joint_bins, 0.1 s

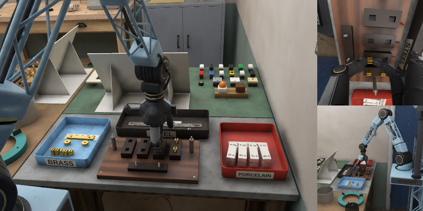R joints 41 29 17 123 -17 30 -16, 538 -244 53, 0 0 -100, 100 7 0, 10, tips 0 -18 175, 30 109 169, 0 15 177, -30 110 168. Torso joints 469. Camera -278 -450 686, 84 20 -50, 20 -98 -6

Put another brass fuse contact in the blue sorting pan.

129 125 130 128 130 131 126 0 128 128 128 128 128 128 128 128 128 128 126 129 128
